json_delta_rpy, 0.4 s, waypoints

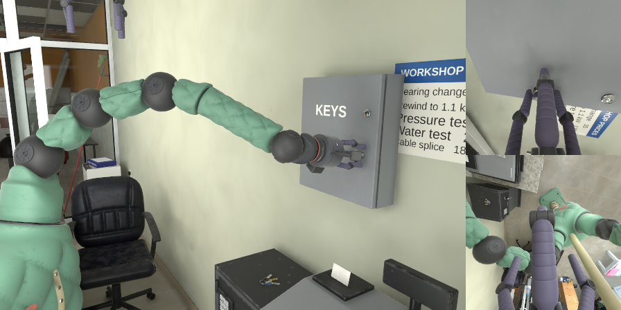R 338 62 776, 0 0 -100, 0 -100 0, 102. L 836 439 496, 69 70 -18, -25 46 85, 44. Camera 758 -539 670, -26 95 -18, 96 27 0

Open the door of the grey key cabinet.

{"right": {"position": {"x": 0.5, "y": -0.2, "z": -0.1}, "rotation": {"roll": 0.1, "pitch": -0.1, "yaw": 0.0}}, "left": {"position": {"x": 0.2, "y": -0.6, "z": -0.1}, "rotation": {"roll": 0.0, "pitch": -0.2, "yaw": -0.2}, "grip": 0.00}}
